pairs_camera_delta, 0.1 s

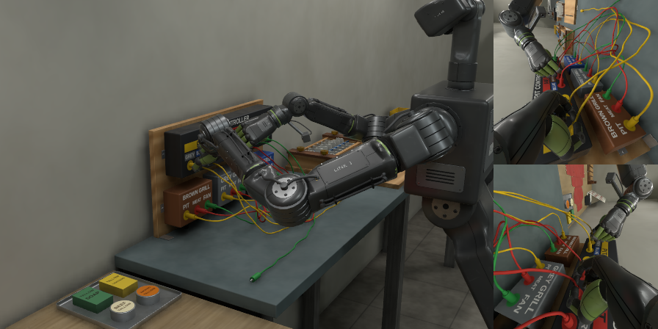R -23 -40 1765, -63 53 56, -52 24 -82, 0, tips 20 36 105, 22 53 107, 6 44 71, -9 41 63, -21 39 57. L -134 10 1596, -63 54 56, -53 23 -82, 0, tips 20 -35 105, 19 -54 106, 7 -45 63, -10 -43 56, -22 -42 51. Base. Camera 653, 0 -96 -28

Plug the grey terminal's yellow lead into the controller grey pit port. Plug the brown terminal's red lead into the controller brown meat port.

R: position x=-12 y=-2 z=+11 rotation rx=+0.1 ry=+0.2 rz=+0.1 thumb thumb_x=-2 thumb_y=+6 thumb_z=-2 index index_x=-1 index_y=-8 index_z=-3 middle middle_x=+0 middle_y=+0 middle_z=-2 ring ring_x=-1 ring_y=+0 ring_z=-3 little little_x=+0 little_y=+1 little_z=-2 | L: position x=-10 y=-2 z=+2 rotation rx=+0.3 ry=-0.5 rz=+0.1 thumb thumb_x=-3 thumb_y=-7 thumb_z=-2 index index_x=+1 index_y=+6 index_z=-2 middle middle_x=+0 middle_y=+0 middle_z=+0 ring ring_x=+0 ring_y=+1 ring_z=+0 little little_x=+1 little_y=+0 little_z=+0 | base forward=+0 left=+0 turn_left=+0.0
